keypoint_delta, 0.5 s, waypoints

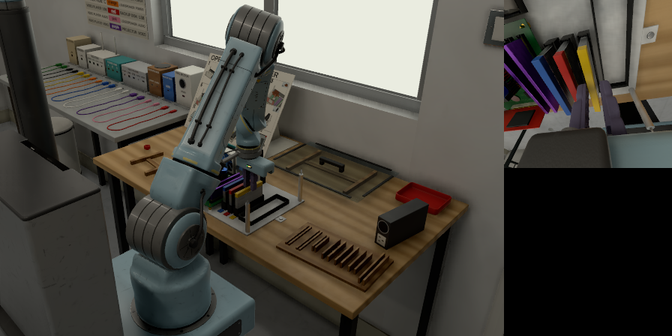R -8 657 1167, -1 100 1, 72 1 -69, 15. Base. Camera 742, 0 46 89, 100 0 0

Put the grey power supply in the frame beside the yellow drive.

R587472474477500524522500476 B500500500
